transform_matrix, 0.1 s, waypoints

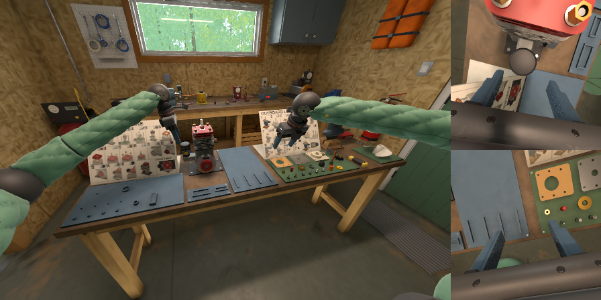R 662 -438 193, 35 0 -94, -1 -100 0, 70. L 852 22 197, 0 -21 -98, -100 1 0, 69. Base. Camera 149 -28 517, 83 -22 -50, -26 -97 0
right matrix: 0.938 -0.006 0.347 0.662 -0.006 -1.000 0.001 -0.438 0.347 -0.003 -0.938 0.193; gripper: 0.070
left matrix: -0.007 -1.000 -0.003 0.852 -0.977 0.008 -0.213 0.022 0.213 0.001 -0.977 0.197; gripper: 0.069
base: 0.000 0.000 0.000

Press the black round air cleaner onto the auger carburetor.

right matrix: 0.938 -0.006 0.347 0.663 -0.006 -1.000 0.000 -0.438 0.347 -0.002 -0.938 0.193
left matrix: -0.007 -1.000 -0.004 0.829 -0.960 0.008 -0.279 0.088 0.279 0.002 -0.960 0.207; gripper: 0.094
